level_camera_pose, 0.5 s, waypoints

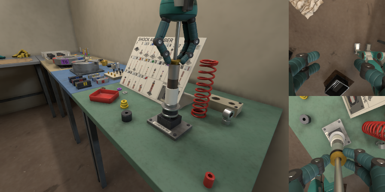R 79 56 363, 1 100 -1, 95 0 30, 20, tips 0 -19 145, 12 18 146, -12 19 146. L -473 -32 -279, 0 100 0, 70 0 72, 60, tips 0 39 145, 12 -38 146, -12 -38 146. Base. Head -46 25. Camera 275, 0 42 91, 100 0 0
R520514341501600499595500530020t500500500i500500500m500500500 L382492180500600500570500572060t500500500i500500500m500500500 B500500500 E500500

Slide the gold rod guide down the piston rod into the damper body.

R520514341501600499595500530121t500446501i500549503m500549503
